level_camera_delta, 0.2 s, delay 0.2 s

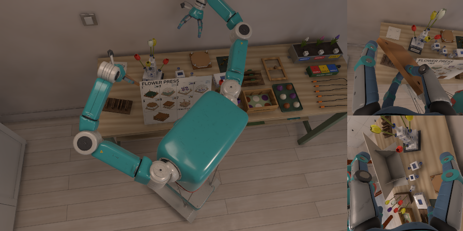R 136 1006 1059, -31 87 -40, 79 47 40, 126, tips 0 -86 115, 85 0 115, 0 85 115, -86 0 115. L -222 951 699, 1 81 58, 55 -49 67, 5, tips 0 9 122, 76 0 122, 0 -10 122, -75 0 122. Base. Camera 1390, 4 89 45, 100 -4 0

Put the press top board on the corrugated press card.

R411464431488488521500t500500500i500500499m500500500r500500500 L499500500500500500495t500473478i500500500m500538462r500500500 B500500500
